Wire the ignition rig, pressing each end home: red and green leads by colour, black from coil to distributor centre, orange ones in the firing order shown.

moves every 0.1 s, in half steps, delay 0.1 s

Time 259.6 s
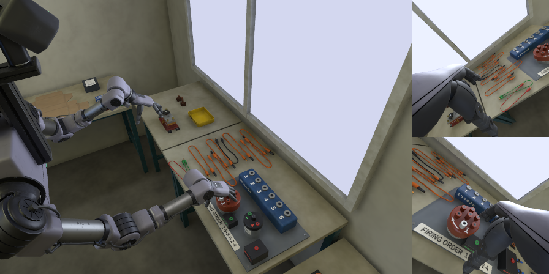C540 R503750443500600500589500545096t515488623i526605624m505606625r484606622l460602603e426692371 L424694524500600500411500455096t515512623i526395624m505394625r484394622l460398603e332681492

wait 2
Lr501511501l500502501
Lr504542494l505524507
Lr505562467l511553495
Lr503549448l512559467
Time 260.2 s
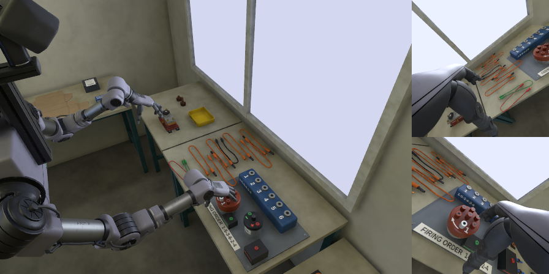C540 R503750443500600500589500545096t515488623i526605624m505606625r484606622l460602603e426692371 L424694524500600500411500455096t515512623i526395624m505394625r487425619l464415609e332681492

Lr501520459l507536454
Lr500503481l501509467
Lr500501493l499498486
Lr500500495l500499494
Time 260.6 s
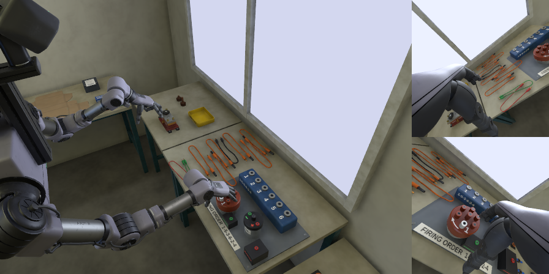C540 R503750443500600500589500545096t515488623i526605624m505606625r484606622l460602603e426692371 L424694524500600500411500455096t515512623i526395624m505394625r489460571l473463564e332681492

hold
Rr501490501l500498501
Rr504458494l505476507 Lr500500499
Rr505437467l511447495
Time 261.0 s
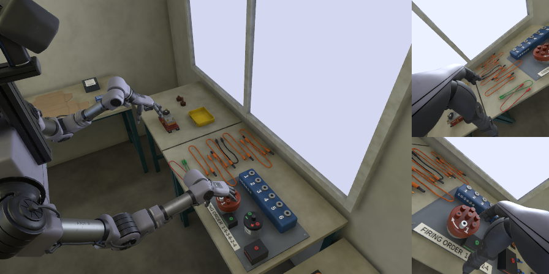C540 R503750443500600500589500545096t515488623i526605624m505606625r485598623l461600604e426692371 L424693524500600500411500455096t515512623i526395624m505394625r489460567l473462560e332681492

Rr503451447l512441467
Rr501480455l507464454
Rr500498478l501491467
Rr500500493l499502486
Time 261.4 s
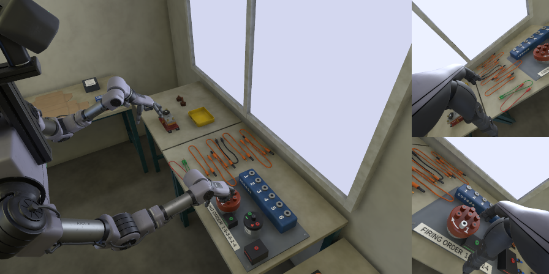C540 R503750443500600500589500545096t515488623i526605624m505606625r489540573l474536576e426692371 L424693524500600500411500455096t515512623i526395624m505394625r489460566l473462560e332681492

Rl500501494
R505506491500502497500t500504501i500497501m500496500r500500499 L498502496504502498500t500497501i500503501m500504500
R511516478498506493500t500507501i499493501m500493500 L498506490511506493500t500493501i499507501m500507500
R517528459496512489500t500509501i499490501m500490500 L496512480518508489500t500490501i499510501m500510500
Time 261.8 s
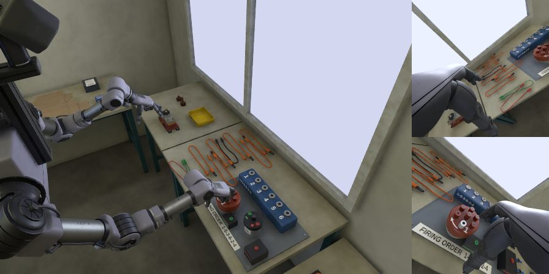C540 R504750442501600500590499544096t515490624i526604625m505604625r489540566l473538560e426692371 L424694523501600502410502456096t515511624i526396625m505396625r489460566l473462560e331681492

R521536444495516485500t500510500i499490500m500490500 L492516472523512485500t500489500i499510500m500510500
R525542434494516482500t500510500i499491500m500489500 L489518467528514482500t500490500i499509500m500511500
R523546430494516479500t500511500i499490500m500489500 L486518464530518481500t500490500i499510500m500511500
R520544428495516478500t500511500i499490500m500489500 L486516461530520481500t500490500i499510500m500511500
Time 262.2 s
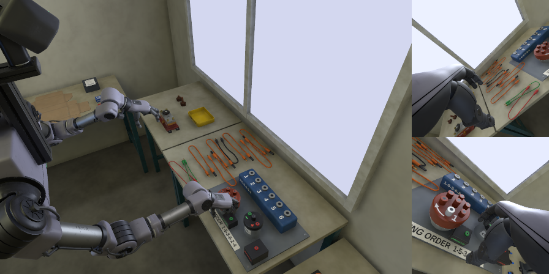C540 R509758430512599496593491535072t515503624i524590626m505590625r489540566l473538560e424695366 L423697518512597519408518465072t515497624i524410626m505410625r489460566l473462560e322683487

R514542428495516475500t500511500i499490500m500490500 L483514459530520481500t500489500i499510500m500510500
R507540430495514475500t500511500i499490500m500490500 L483514459528520479500t500489500i499510500m500510500
R502538430495512475500t500510500i499490500m500489500 L480512459527520481500t500490500i499510500m500511500
R498534432497508473500t500510500i499489500m500489500 L481510460527522484500t500490500m500511500
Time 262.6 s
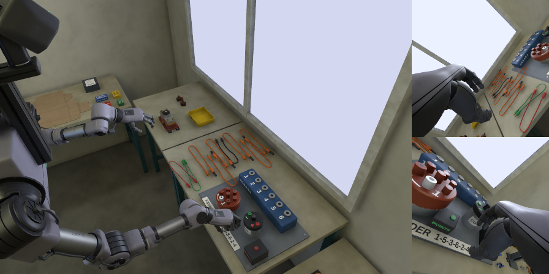C540 R512765417525596492594478526048t515515624i523578626m505579625r489540566l473538560e419700360 L421699512527590534408534482049t515485624i523422626m505422625r489460566l473462560e307683478

R494532434497506473500t500509500i499493500m500489500 L484508457527524484500t500492500i499506500m500505500
R485530434498504475500t500508500i499493500m500495500 L485506456527526484500t500497500i500505500m500504500
R481526436499502473500t500503500m500496500 L485504456526526485500i500502500m500501500
R475524437498500475500m500499500 L490502457523526485500t500494499i500505499m500505499r500500499l500500499
